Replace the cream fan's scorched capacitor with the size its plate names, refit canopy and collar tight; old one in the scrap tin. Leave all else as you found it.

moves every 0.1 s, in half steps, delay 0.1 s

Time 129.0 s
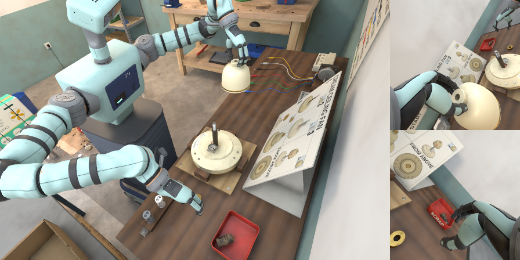C547 R475632310514599492584484448044t512511604i520568606m506567606e379580309 L525586417500600500444500583028t513482605i518441605m504441605e504583498

R409500542509502516500
R417502540510502515500
R429506535510502515500
R447514526
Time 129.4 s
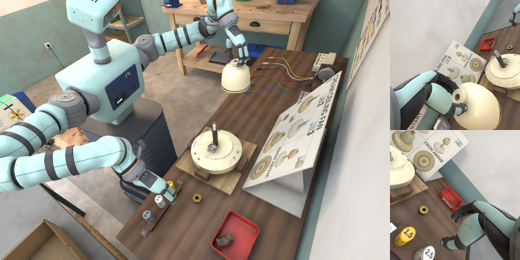C547 R456633319504600498584496446044t512511604i520568606m506567606e366576311 L525586417500600500444500583028t513482605i518441605m504441605e504583497

R465524518
R481524510501500503500
R490520506501500503500
R496512503
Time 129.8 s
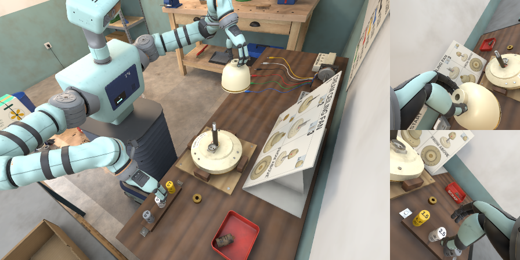C547 R450638322500600500584500445044t512511604i520568606m506567606e361576312 L525586417500600500444500583028t513482605i518441605m504441605e504583497

R497506501
hold
hold
hold
R498510504t500506500i500495500m500495500
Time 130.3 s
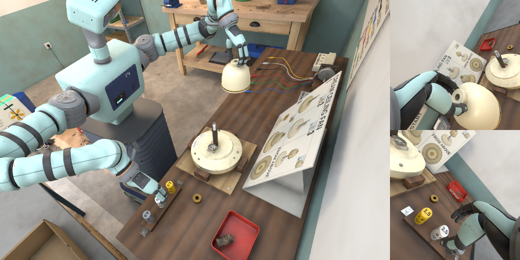C547 R449640322500600500584500445044t512511604i520568606m506567606e361576312 L525586417500600500444500583028t513482605i518441605m504441605e504583497

R497522505
R495526504i500495500m500495500
R496526503t500504500i500494500m500494500
R499518502t500504500i500493500m500494500
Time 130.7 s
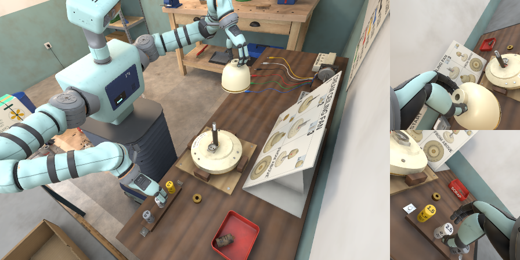C547 R449645323500600500584500445034t513516605i520563606m505563605e362578311 L525586417500600500444500583028t513482605i518441605m504441605e504583497

R499510502t500504500i500494500m500494500
Rt500504500i500493500m500494500
Rt500504500i500493500m500494500 Lt502479494m500505499
Rt500505500i500493500m500494500
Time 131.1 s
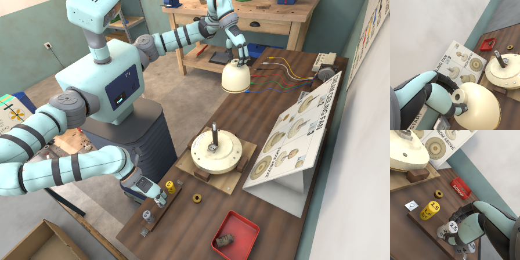C547 R449648323500600500584500445023t513520605i520555606m505556606e363579311 L525586417500600500444500583028t513482605i518441605m504441605e504583497

R497498501t500505499i499496499m500497499
Rt501516495i498493497m499494496
Rt503526491i498489495m499490494
Rt503527489i498487494m499488494
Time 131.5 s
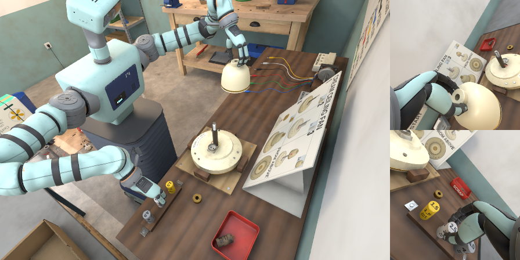C547 R449648322500600500584500445019t513521605i520552606m505553605e363579311 L525586417500600500444500583028t513481605i518441605m504441605e504583497

Rt503527490i497485495m500487495
Ri497486495
R498492504t502519494i498489496m500490496
R498488504t502519494i498489496
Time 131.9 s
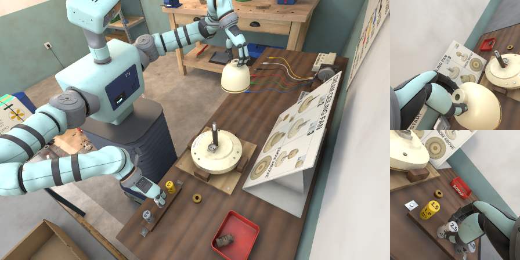C547 R449648322500600500584500445017t513523604i520552606m505553605e363579311 L525586417500600500444500583028t513481605i518441605m504441605e504583497

R499486502
R499484502
R499480502
R499474502
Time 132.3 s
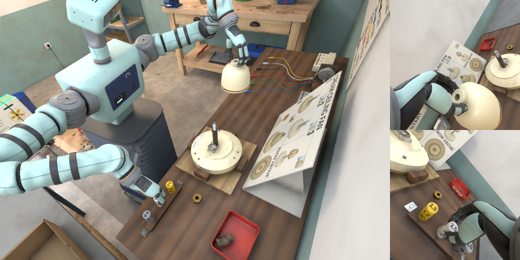C547 R449646323500600500584500445017t513522604i520552606m505553605e362578311 L525586417500600500444500583028t513481605i518441605m504441605e504583497

R499466502
R499454502
R499436502
R500420504
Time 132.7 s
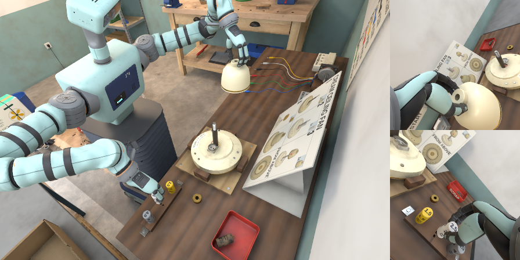C547 R449639322500600500584500445017t513522604i520552606m505553605e360576312 L525586417500600500444500583028t513481605i518441605m504441605e504583497

R511414513
R528418524t502522493i498488496m500489496
R553448542t502524491i498487495m500488495e574494490
R573480555e603498489
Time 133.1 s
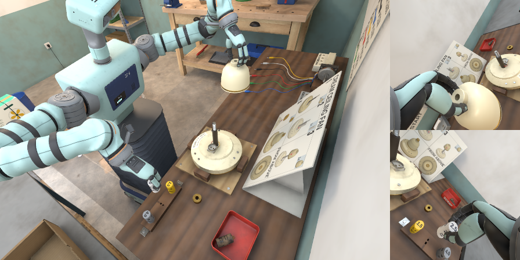C547 R452621325500600500584500445017t513522604i520552606m505553605e362573312 L525586417500600500444500583028t513481605i518441605m504441605e504583497

R581494561t503527490i497486495m499487494
R580498563
R579496565
R577496564499502497500
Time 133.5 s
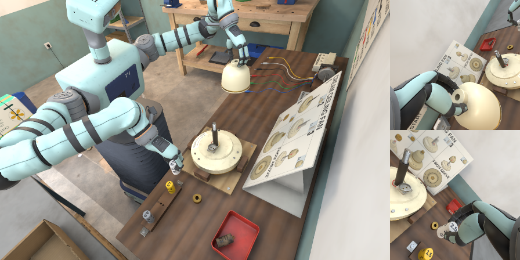C547 R469619338499600500584501445017t512523604i520552606m505553605e385573312 L525587417500600500444500583028t513481605i518441605m504441605e504583497

R572498561
R565500557
R554502552
R545504547
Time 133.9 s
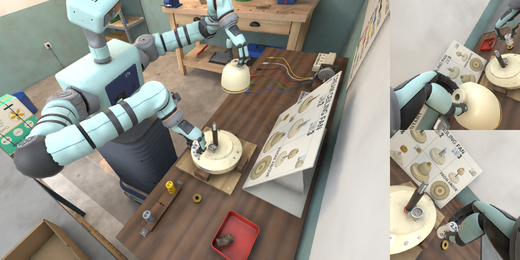C547 R486619351499600500583501444017t512523604i520552606m505553605e407573318 L525586417500600500444500583028t513481605i518441605m504441605e503583497

R534504543
R525504538
R519504528
R512502520
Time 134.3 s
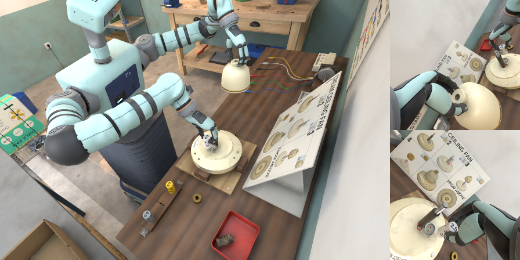C547 R494621361500600500583500444017t512523604i520552606m505553605e418573325 L525586417500600500444500583028t513481605i518441605m504441605e503583498

R507500513
R502498508
hold
hold
